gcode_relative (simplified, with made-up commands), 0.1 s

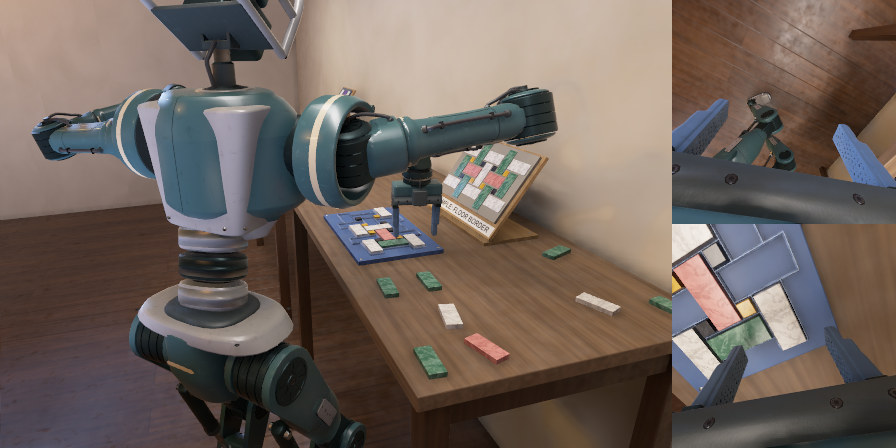R 398 -217 53, 0 0 -100, 53 -85 0, 81. L 293 411 151, 0 0 -100, 86 -50 0, 110. Base. Camera -614 -585 485, 81 47 -36, 49 -87 -3

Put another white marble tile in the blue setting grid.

T1 G91 G1 X-4.9 Y-22.5 Z-0.5 A-0.3 B0.0 C-2.8 S81.0
